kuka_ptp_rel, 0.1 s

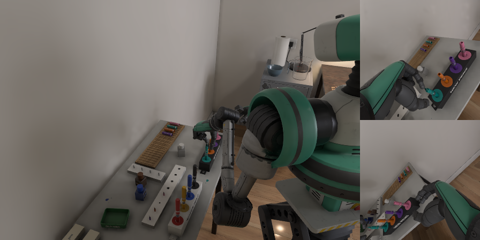R joints 65 15 -79 36 140 -52 4, 583 25 105, -45 84 -30, 86 32 -39, 27, tips 15 26 124, 24 68 125, 6 67 125, -10 40 66, -22 39 60. L joints -1 15 -9 130 -12 -93 41, 421 249 130, 4 2 -100, -86 -52 -4, 20, tips 11 -7 124, 20 -41 114, 7 -44 75, -10 -40 66, -21 -39 59. Torso joints 294. Base. Camera -469 573 840, 82 -20 -54, -24 -97 0

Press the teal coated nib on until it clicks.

R: PTP_REL {A1 -0.02, A2 0.11, A3 -0.01, A4 0.18, A5 -0.01, A6 0.06, A7 0.04}
R: GRIP(27.0)
L: PTP_REL {A1 -0.09, A2 -0.01, A3 -0.06, A4 0.09, A5 -0.08, A6 0.00, A7 0.05}
L: GRIP(20.8)
L: SET_index({index_x 0.2, index_y 3.0, index_z -1.7})
